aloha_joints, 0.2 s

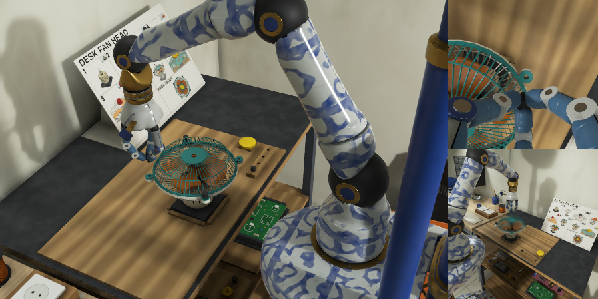R joints 5 25 11 94 -5 63 23, 531 30 196, -1 1 -100, 96 -27 -1, 6, tips 0 -11 145, 10 5 145, -9 5 145. Torso joints 556. Base. Camera -107 801 960, 39 -69 -61, -88 -47 -4
[0.095, 0.429, 0.199, 1.638, -0.080, 1.091, 0.396, 0.04, 0.000, -0.011, 0.145, 0.010, 0.005, 0.145, -0.009, 0.005, 0.145, 0.556, 0.000, 0.000, 0.000]

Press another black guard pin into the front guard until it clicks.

[0.078, 0.453, 0.192, 1.667, -0.086, 1.029, 0.437, 0.21, 0.000, 0.016, 0.126, -0.023, -0.015, 0.114, 0.023, -0.014, 0.116, 0.556, 0.000, 0.000, 0.000]
